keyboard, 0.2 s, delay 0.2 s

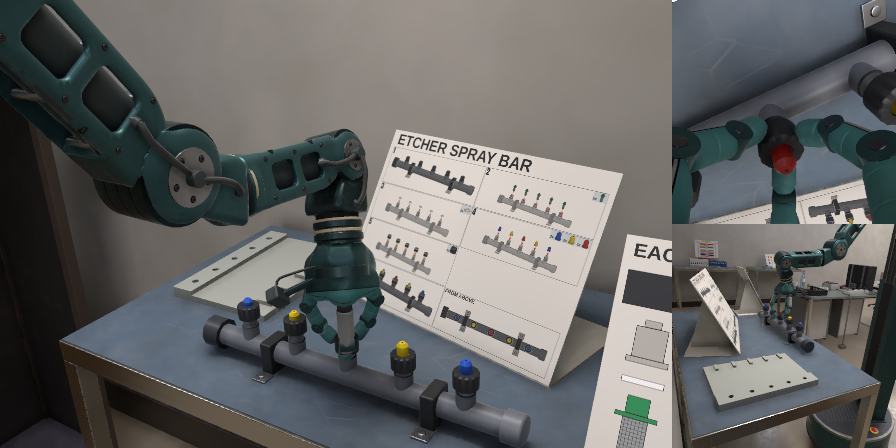R -18 469 776, -2 97 24, -7 -24 97, 25, tips 0 -22 152, 15 9 151, -19 11 153. Base. Camera 556, -2 37 93, 100 6 0

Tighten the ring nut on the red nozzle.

> w1 e26 x15 index 0 1 0 middle -1 1 1
